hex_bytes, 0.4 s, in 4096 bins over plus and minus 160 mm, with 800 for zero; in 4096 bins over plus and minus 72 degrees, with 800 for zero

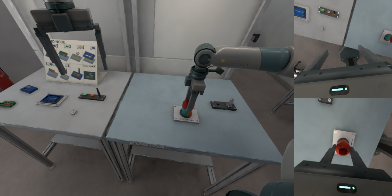R 215 436 437, 0 100 -1, -14 -1 -99, 58. L -217 197 376, 0 100 0, 97 0 25, 128. Camera 519, 0 67 74, 100 0 0

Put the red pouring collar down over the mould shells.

7FB7FD885800800800A5A800800800800800800000
